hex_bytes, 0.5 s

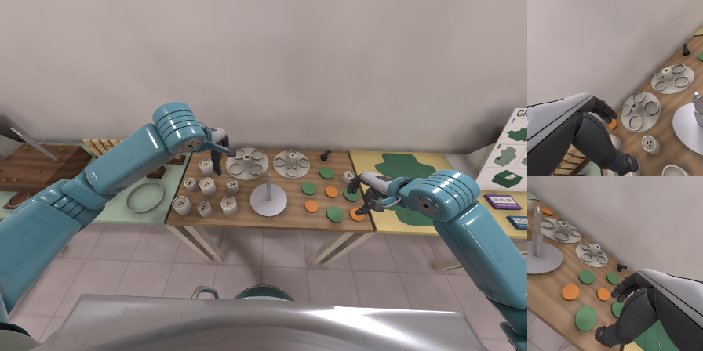R 270 457 251, -12 99 -4, 3 4 100, 58, tips 15 10 124, 21 82 126, 4 83 125. L -125 393 353, 0 100 0, -7 0 -100, 75, tips 16 -3 125, 21 -92 125, 4 -93 125. Base. Head 2 53. Camera 1372, 0 80 60, 100 0 0

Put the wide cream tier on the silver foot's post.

CA0B549307E99B47ED81D8008678017FF7DA8018017ED80157476CAA78167FC83E44C8018188038008077FB80081F800800800800800800
